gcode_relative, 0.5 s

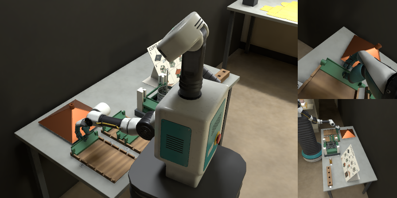R 614 -216 49, 1 14 -99, 99 -11 0, 15, tips 15 32 124, 24 62 126, 7 62 125, -10 41 66, -21 39 60. Base. Camera -277 768 1222, 38 -72 -58, -88 -47 1

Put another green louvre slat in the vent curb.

G91 G1 X0.0 Y0.0 Z0.0 A0.0 B0.0 C0.0 S0.0
M100 (thumb) -0.9 9.1 0.1
M100 (index) 0.3 -11.3 0.3
M100 (middle) 0.0 -9.4 -0.1
